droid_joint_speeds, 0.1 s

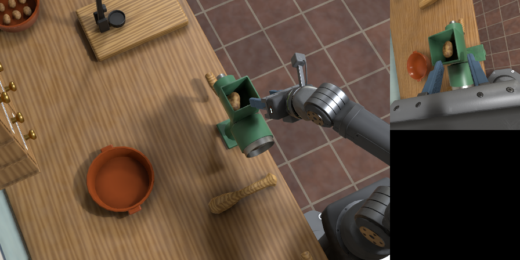R joints 67 -15 116 0 41 -155, 173 -355 289, 25 -57 -78, -96 -5 -27, 48. Camera 559 104 1618, -15 -32 -94, -90 43 -1

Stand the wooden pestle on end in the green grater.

[0.53, -0.20, 0.39, 0.82, 0.15, 0.24, 0.57]
